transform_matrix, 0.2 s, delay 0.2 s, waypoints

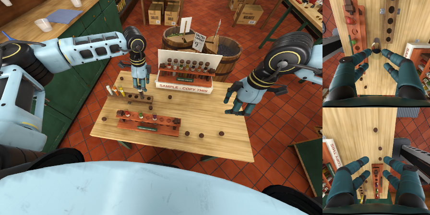R 384 -221 312, 0 0 -100, -100 2 0, 30, tips 19 -23 131, 19 23 131, -19 23 131, -19 -23 131. L 490 164 247, -1 1 -100, 100 0 -1, 20, tips 19 19 131, 19 -17 132, -19 -26 131, -19 26 131. Base. Head 9 59. Camera 121 10 686, 50 8 -86, 16 -99 0
right matrix: -0.016 -1.000 0.000 0.384 -1.000 0.016 -0.002 -0.221 0.002 0.000 -1.000 0.312; gripper: 0.030; thumb: 0.019 -0.023 0.131; index: 0.019 0.023 0.131; middle: -0.019 0.023 0.131; ring: -0.019 -0.023 0.131
left matrix: 0.000 1.000 -0.007 0.490 1.000 0.000 0.006 0.164 0.006 -0.007 -1.000 0.247; gripper: 0.020; thumb: 0.019 0.019 0.131; index: 0.019 -0.017 0.132; middle: -0.019 -0.026 0.131; ring: -0.019 0.026 0.131
base: 0.000 0.000 0.000
head: 0.158 1.037

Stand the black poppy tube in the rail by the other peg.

right matrix: -0.025 -1.000 -0.004 0.384 -1.000 0.025 -0.008 -0.221 0.008 0.004 -1.000 0.312; index: 0.019 0.024 0.131; middle: -0.019 0.022 0.130; ring: -0.019 -0.022 0.130
left matrix: -0.004 1.000 -0.003 0.435 1.000 0.004 -0.004 0.064 -0.004 -0.003 -1.000 0.267; gripper: 0.005; thumb: 0.019 0.011 0.129; index: 0.019 -0.005 0.128
base: 0.000 0.001 0.000
head: 0.160 1.037
